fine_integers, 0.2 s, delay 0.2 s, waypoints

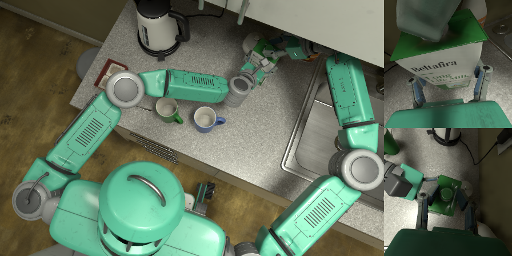R 678 -201 214, 14 68 -72, 98 -20 0, 38. L 674 -199 120, 84 -29 -45, -33 -94 -1, 89. Base. Camera 147 -102 1043, 23 7 -97, 30 -95 0
67752,-20060,21430,-19714,-16069,-7874,3845,67352,-19879,12018,25056,-4334,15388,8893,0,0,0

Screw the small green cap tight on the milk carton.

67691,-19869,21430,-21732,-17713,-4995,3846,67264,-19819,11960,24978,-4446,15316,8269,1,-47,-3
